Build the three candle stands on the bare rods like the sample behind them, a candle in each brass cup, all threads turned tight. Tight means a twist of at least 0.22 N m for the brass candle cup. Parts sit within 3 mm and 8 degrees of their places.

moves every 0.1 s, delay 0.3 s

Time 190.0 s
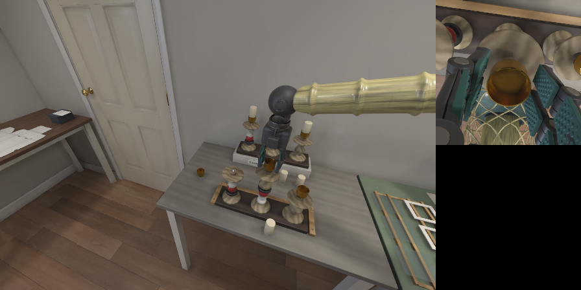C535 R549604370500600500591500459049e641518298

R500500500500450500500e506517504
R499500500500465500500
hold
hold
R499499499500500500500
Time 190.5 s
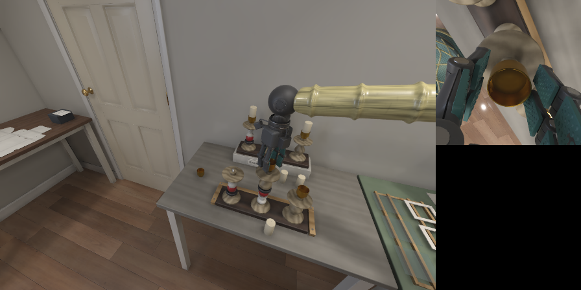C535 R549604370500600500585500553049e645528301

hold
R500500500500502500460
R500500500500518500460
R500500500500538500460e496490498
R499500499500549500490
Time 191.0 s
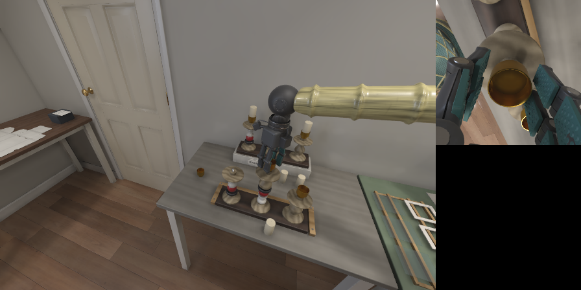C535 R549604370500600500584500555049e645528301

R499500499500552500490e494485497
R499500499500552500490
R499500499500554500500e492483496
R499500499500555500500
R499500500500554500500e490481495
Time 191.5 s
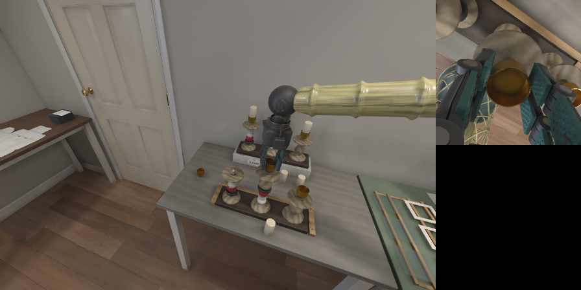C535 R549604370500600500596500473039e642521299

R499500500500554500500
R499500500500555500500e488479495
R499500500500555500500
R499500500501554500500e486478494
R498500500501554500500
